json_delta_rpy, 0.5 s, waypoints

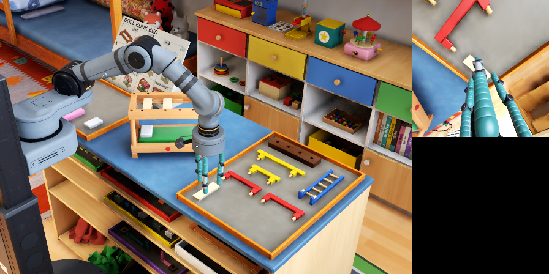R 393 -415 52, 1 0 -100, 0 -100 0, 56. Base. Camera -576 -1314 1106, 61 57 -55, 69 -73 1

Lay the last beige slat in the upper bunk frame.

{"arm": {"position": {"x": 1.1, "y": 0.4, "z": -29.9}, "rotation": {"roll": 0.1, "pitch": 0.7, "yaw": 0.0}}, "base": {"forward": 0.0, "left": -0.1, "turn_left": 0.0}}
